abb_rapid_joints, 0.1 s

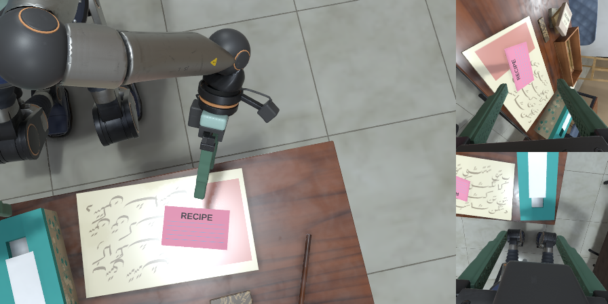R joints 117 4 -93 71 -64 98 -112, 436 22 262, 0 0 -100, 0 -100 0, 80. L joints 123 -10 122 127 110 85 -50, 424 357 133, 66 -30 -69, 63 -28 72, 80. Torso joints 234. Camera 554 359 965, -19 5 -98, 20 98 1
T_ROB_R: MoveAbsJ [116.9,3.9,-92.9,70.9,-64.3,97.6,-111.8], vmax, fine, tool0;
T_ROB_R: g_MoveTo 80.0;
T_ROB_L: MoveAbsJ [123.4,-9.6,122.4,126.5,110.0,84.6,-49.9], vmax, fine, tool0;
T_ROB_L: g_MoveTo 80.0;
Set_torso [234.3];

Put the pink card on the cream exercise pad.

T_ROB_L: MoveAbsJ [123.7,-9.4,122.4,126.7,109.6,84.6,-50.0], vmax, fine, tool0;
